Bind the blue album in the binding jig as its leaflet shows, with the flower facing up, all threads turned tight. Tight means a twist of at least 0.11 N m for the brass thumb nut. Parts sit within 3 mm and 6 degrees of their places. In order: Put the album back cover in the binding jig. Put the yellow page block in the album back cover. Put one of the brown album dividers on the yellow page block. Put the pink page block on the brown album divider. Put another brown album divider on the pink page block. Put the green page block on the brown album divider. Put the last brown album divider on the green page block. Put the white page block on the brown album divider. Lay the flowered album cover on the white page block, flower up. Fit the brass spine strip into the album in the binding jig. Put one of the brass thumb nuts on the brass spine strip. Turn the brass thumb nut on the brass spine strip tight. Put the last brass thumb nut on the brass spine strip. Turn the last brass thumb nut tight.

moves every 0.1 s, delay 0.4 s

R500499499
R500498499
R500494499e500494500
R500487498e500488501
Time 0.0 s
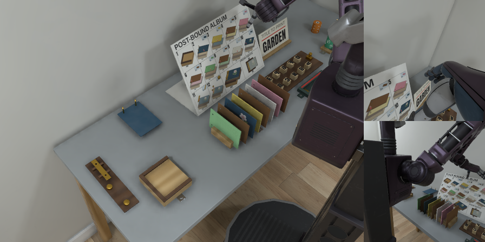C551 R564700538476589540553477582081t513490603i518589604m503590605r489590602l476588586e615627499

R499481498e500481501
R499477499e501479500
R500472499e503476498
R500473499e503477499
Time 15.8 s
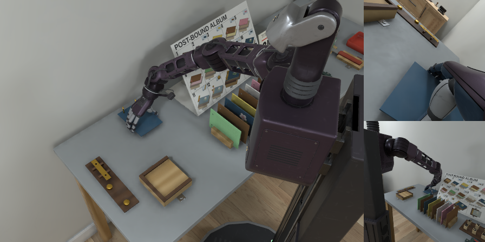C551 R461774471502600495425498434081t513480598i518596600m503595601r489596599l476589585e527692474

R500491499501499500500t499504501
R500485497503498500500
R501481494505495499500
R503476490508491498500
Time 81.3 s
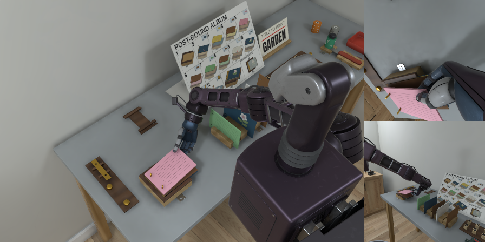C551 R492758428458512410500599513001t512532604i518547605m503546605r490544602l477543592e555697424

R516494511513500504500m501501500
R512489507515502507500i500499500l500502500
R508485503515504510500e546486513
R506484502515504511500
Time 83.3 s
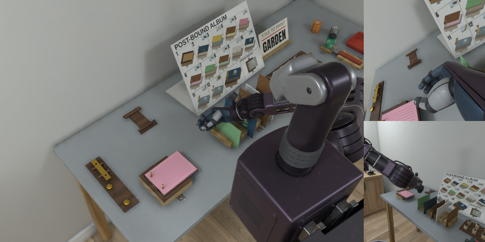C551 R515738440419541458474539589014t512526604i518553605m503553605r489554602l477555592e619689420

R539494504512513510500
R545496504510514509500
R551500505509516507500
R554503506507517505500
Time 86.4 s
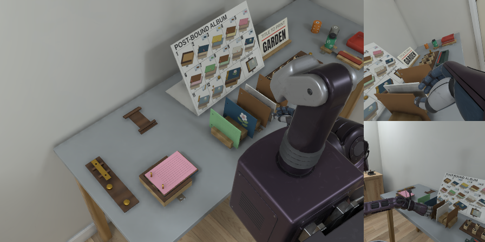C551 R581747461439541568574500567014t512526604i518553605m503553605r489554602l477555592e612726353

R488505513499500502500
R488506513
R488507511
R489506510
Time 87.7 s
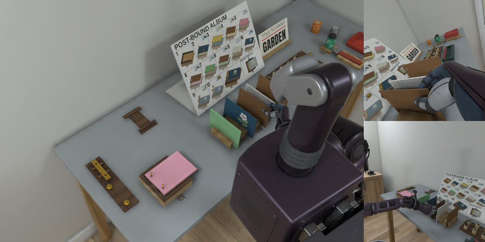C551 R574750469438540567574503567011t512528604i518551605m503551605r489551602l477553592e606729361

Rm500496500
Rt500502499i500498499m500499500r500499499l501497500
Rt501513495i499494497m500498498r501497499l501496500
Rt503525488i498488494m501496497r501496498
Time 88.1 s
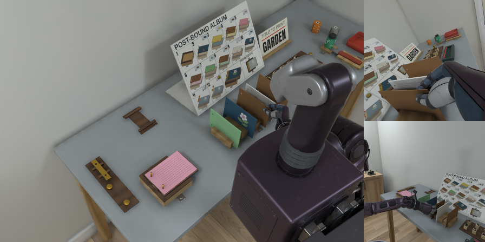C551 R574750469438540567574503567001t512532605i518545606m503546605r489545603l476546592e606729361

Rt504531483i498484492m501494496l500498500
R499498500t504529484r501494497
R499489500t505528485i501483492m500494497
R499477500e516494506
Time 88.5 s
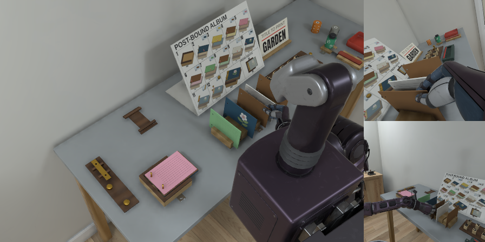C551 R574750469438540567574503567000t512533604i518543605m503545605r489544603l477542592e606729361

R499465499i498484492
R499457499499500501500t504528485r501495498
R498454500499498502500
R498456500499496503500
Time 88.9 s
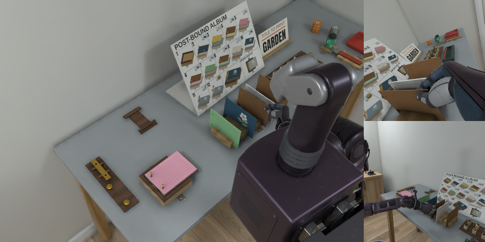C551 R574747469438540567574502567000t513535604i518543605m504544604r489544602l477541592e609728362

R496465500497492505500e532478521
R494476500494488506500t502527485i497482491e536472522
R492485500494487506500e531473521
R490489500494488505500
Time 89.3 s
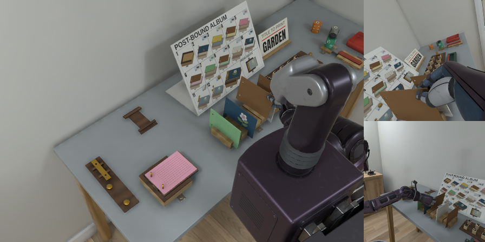C551 R574730469436540566573505568000t514535604i519544606m504544604r490542602l477541592e618723367

R485490500494488504500
R481491500492486503500
R477493499491484501500
R473494499490483500500
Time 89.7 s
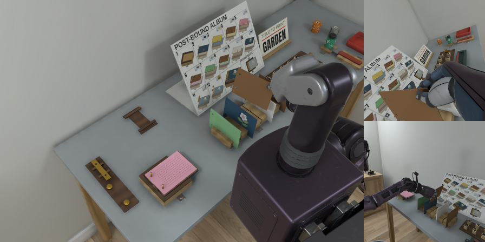C551 R571721469424538552561515578000t514535604i519544606m504544604r490542602l477541592e630713375

R470497498489484499500
R468499498488484498500
R467502497488484497500
R467504496489484497500
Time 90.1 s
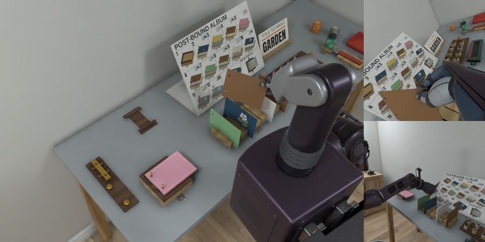C551 R563718468414541531543527586000t514535604i518544606m504544604r490542602l477541592e637701388

R466507495488484496500
R465508494488484496500
R464510493488484496500
R464512492487485495500
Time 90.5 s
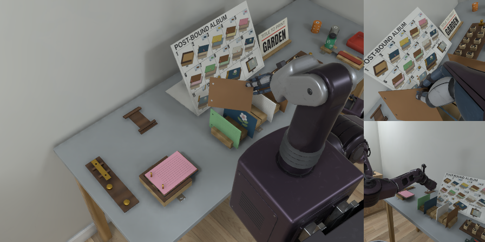C551 R550718466411546503524541588000t514535604i518544606m504544604r490542602l477541592e635692403

R465514491487486495500
R466515490487486495500t501527486i497481491m500495498
R466517488487486494500
R467519487486487494500e460504517
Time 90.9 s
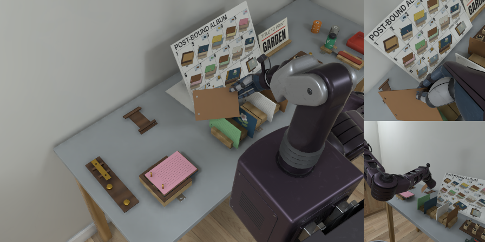C551 R536722463416548475508555583000t514535604i518544606m504544604r490542602l477541592e622695413

R469521485486488494500e463498517
R471522484486488495500e464494517
R473523483485489495500e463495515
R474524482485489495500e461495512
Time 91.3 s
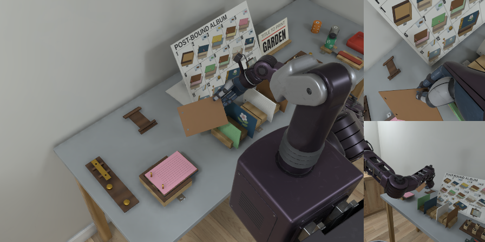C551 R522729458427547450497570571000t514535604i519544606m503544604r490542602l477541592e606700421

R476527480484490494500e459497508
R479528478484491494500e456498505
R482529477484491495500e455499501
R485527477485492496500e454500497
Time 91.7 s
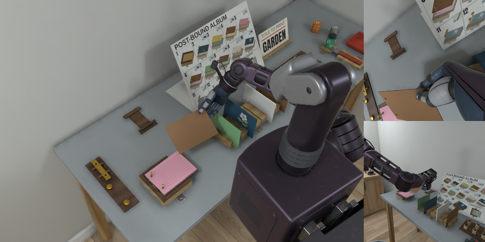C551 R510739451441538429492585553000t514535604i519544606m503544604r490542602l477541592e590698427

R489523481488494496500e458501494
R493518485491496497500e464499493
R496510491495498498500e478499495
hold
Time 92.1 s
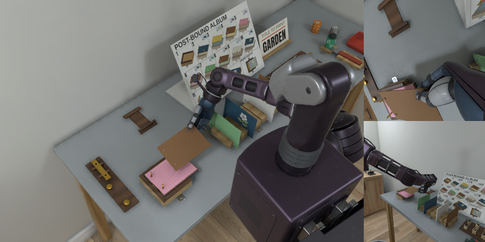C551 R502750442454523414492595530000t514535604i519544606m503544604r490542602l477541592e571697428

hold
hold
R500499499t500526486i497481490
R499498498
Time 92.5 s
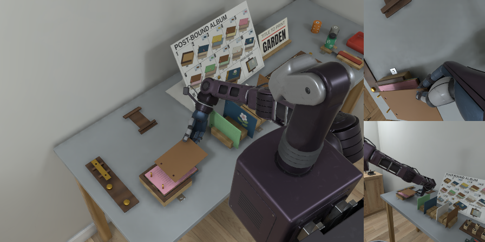C551 R500756437459514410494598518000t514535604i519544606m503544604r490542602l477541592e561697426

R494495494500502497500
R488491489499503495500e504493506
R486492486499502496500e500491506
R487497487499501498500e496494502
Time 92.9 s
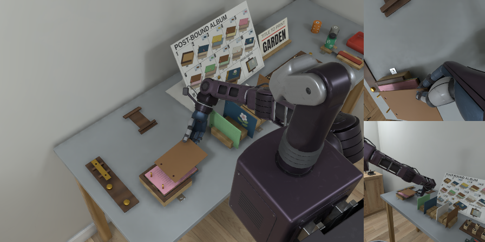C551 R500756437459515410494598519000t513535604i518544606m503544604r490542602l477541592e561697426

R489502488e494500499
R491505490
R495506493
R498506496
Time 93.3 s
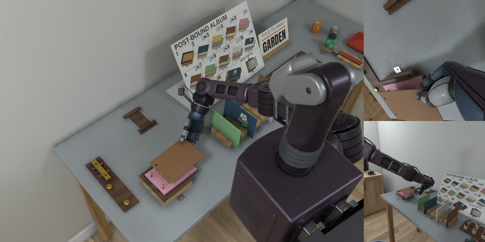C551 R495753433458516411500598518000t513535604i518544606m503544604r490542602l477541592e562695428

R499504497
R499503497
R499502496
R499502496500500499500
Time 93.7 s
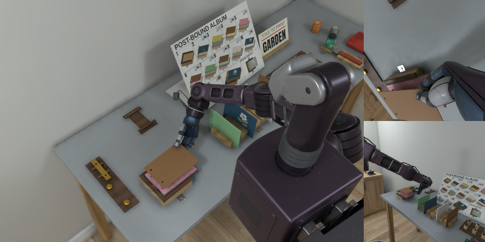C551 R492755430457515411500599517000t513535604i518544606m503544604r490542602l477541592e560696426

R498502497501500499500
R498502497502500498500
R498503498503500496500
R499503499504500495500
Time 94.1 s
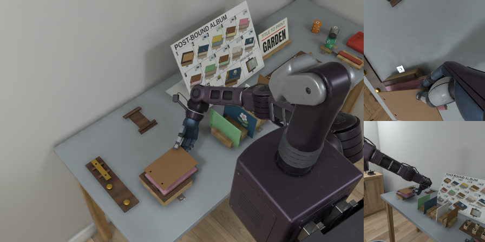C551 R492757429457515411500599517000t513535604i518544606m503544604r490542602l477541592e559696426

R500501499504500497500
hold
hold
hold
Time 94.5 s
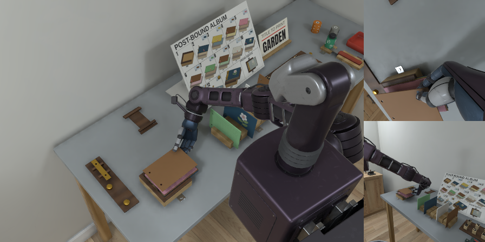C551 R491758428458520411504598520000t513535604i518544606m503544605r490543602l477541592e558696426

R499500499
hold
R500497499499500500500
R501492499498500501500
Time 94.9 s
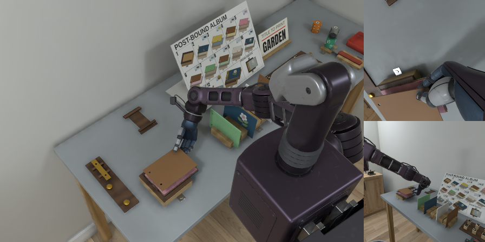C551 R492759428458523412505597523000t513535604i518544606m503544605r490543603l477541592e559696426

R501488500498500502500
R501486500498500503500
R503487502497500503500
R506490504497500503500
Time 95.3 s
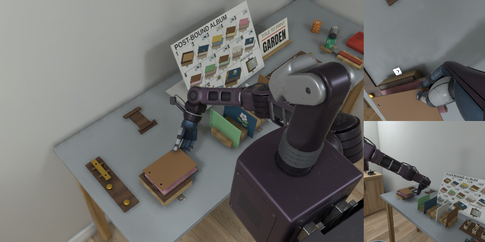C551 R492758428458522412505598521000t513535604i518544606m503544605r490543603l477541592e560695427

R511495509
R514500512500500501500
R515503513500500502500
R514507512500499504500
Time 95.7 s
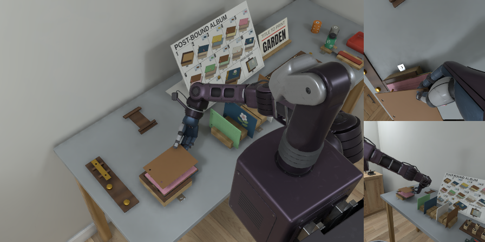C551 R493753429458517411501598518000t513535604i518544606m503544605r490543603l477541592e563694428

R511507508
R505504503
hold
hold
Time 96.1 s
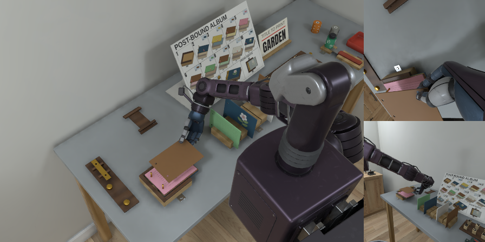C551 R498753435457515411498598517000t513535604i518544606m503544605r490543603l477541592e564695428

hold
Ri497480489
R500500498
hold
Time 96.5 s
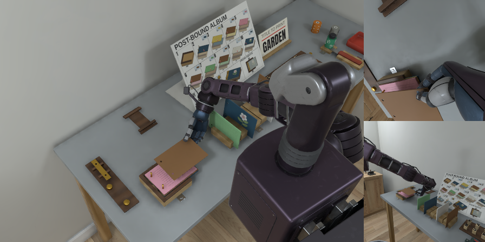C551 R501755436458514410496598517000t513535604i518544606m503544605r490543603l477541592e563695428

hold
R500499499
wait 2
R494496496502500497500e499493505
R488494492503499493500e495488506
R485495489502499492500e490490503
R485498488501500495500e491495500
R487500488501500498500
R490503488
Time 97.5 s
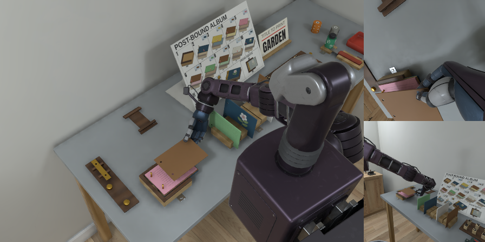C551 R499754436458517411499598519000t513535604i518544606m503544605r490543602l477541592e563693429

R494505492
R497506495
R499505497
R499504497
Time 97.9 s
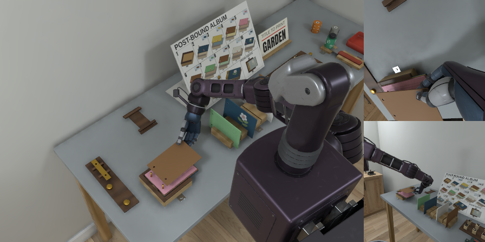C551 R494754431460521411505598520000t513535604i518544606m503544605r490543602l477541592e560692429

R499503496
R499502496
R498502497500500499500
R498502497501500499500
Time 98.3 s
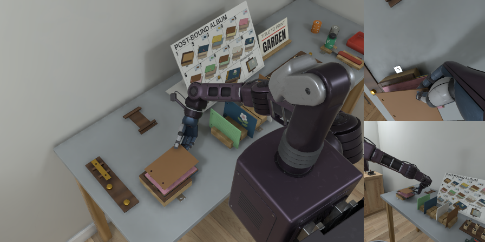C551 R492756430460521411505598520000t513535604i518544606m503544605r490543603l477541592e558693427

R498504498503500497500
R500505499504500496500
R500503499503500497500
hold
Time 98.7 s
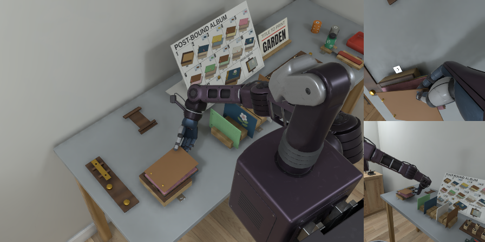C551 R492757429460521411506598520000t513535604i518544605m503544605r490543602l477541592e557694427

Rt500525486r500495497
hold
Rt499520491i498485493m501496498r500496498
Rt500507497i499495498m500499499r501499500
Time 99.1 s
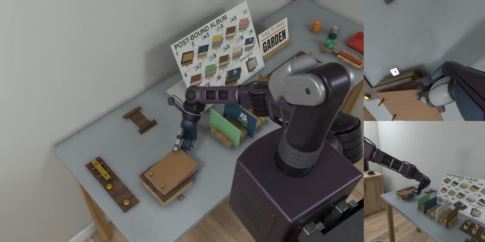C551 R492759429461526412510597524000t513535604i518544605m503544605r490543602l477541592e557693427

R500498499t500499500i500501500m500501500r500502501l500501500
R502499500t500497500i500504500m499504500r501504500l500503500
R504501503t500496500i500505500m500505500r500505500l499505500
R508504506500500501500t500493500i500509499m500508500r501508500l500511500
R511504508500500503500i500506499r500507500
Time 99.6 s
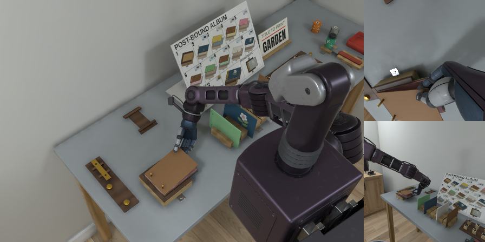C551 R492759429461526412510597524000t513534604i518544606m503544605r489543602l477541592e557693427

R516503511501501506500t500496500i500504500m500503501l500507500
R519501513502501509500l500504500
R516496510507500510500
R510489505512500510500i500499500
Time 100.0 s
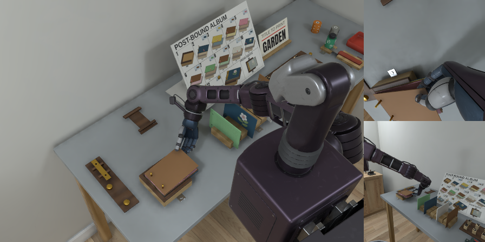C551 R494760431461526412509597524010t513528604i518551605m503551605r490550602l476548592e558694427

R505484501515501511500l500501500
R503483499516502511500e539486509
R503483497516503510500
R505483497515503510500
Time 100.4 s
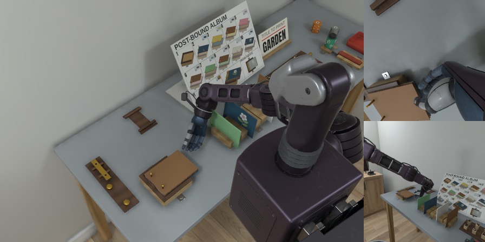C551 R501760436458527413497595531014t513526604i518553605m503552605r490553602l477554592e571694430

R507483496515504511500
R508483495514505512500
R509483494514505512500
R511485493513506512500
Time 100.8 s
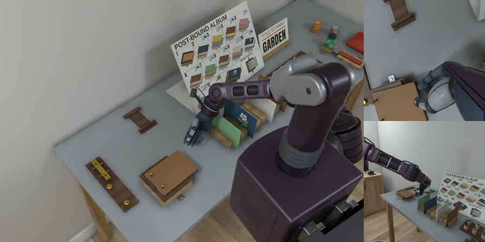C551 R502753436450539423485584552014t513526604i518553605m503552605r490553602l477555592e587688433

R512485492512507513500
R514486490511508514500
R516487489510510514500
R519488489509511513500
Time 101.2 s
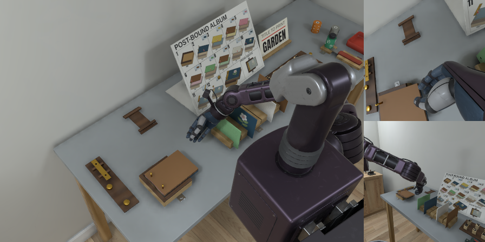C551 R506747435438545435477568570014t513526604i518553605m503552605r490553602l477555592e600684432

R521490489508512513500
R522492490507514513500
R524495490506515512500
R524497490505516510500
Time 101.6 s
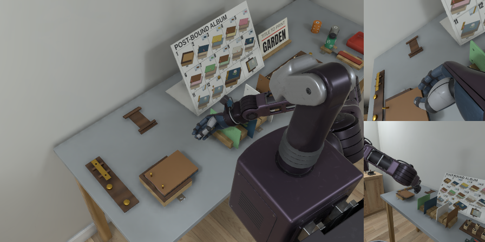C551 R511741432423540451475551582014t513526604i518552605m503552605r490553602l477555592e615689422

R523499492503516509500
R522501494502515507500
R520502495502514505500e511520449
R518503496502514504500e506519449
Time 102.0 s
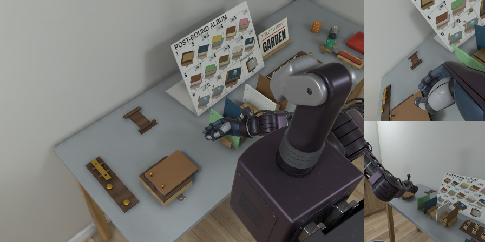C551 R520737428409530470483539590014t513526604i518552605m503552605r490553602l477555592e628700403

R520505497502516502500e502518445
R523506498502518501500
R524508499502519499500
R522509501502520497500
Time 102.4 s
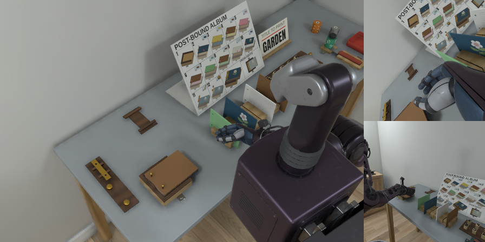C551 R529736426403521490498535594014t513526604i518552605m503552605r490553602l477555592e634707383

R520510503503520495500
R517510505504519493500
R514510506504518492500e477513468
R512510508504517491500e475514474
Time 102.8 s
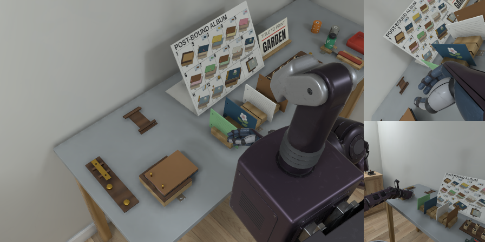C551 R539738426403521514521532593014t513526604i518552605m503552605r490553602l477555592e632713361

R510510509504516490500e472514478
R508509510505516489500e468514481
R506509510505515488500e468513486
R505508510505514489500e473512494
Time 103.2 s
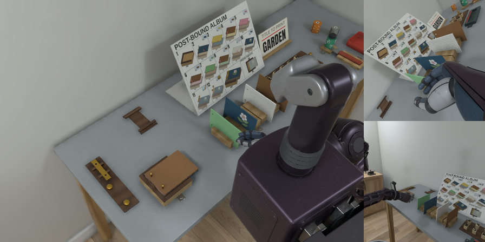C551 R546742429413528540547523585014t513526604i518552605m503552605r490553602l477555592e622719347

R504507509504511491500e484509502
R502505507503508493500e492506508
R500503504e497503507
R499500502501502499500e499501503
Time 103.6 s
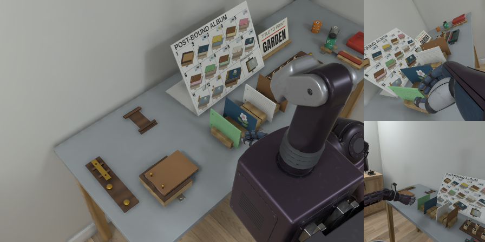C551 R551746434431538562569507572014t513526604i518552605m503552605r490553602l477555592e610724341

R499500500
hold
R498501500
R494502504
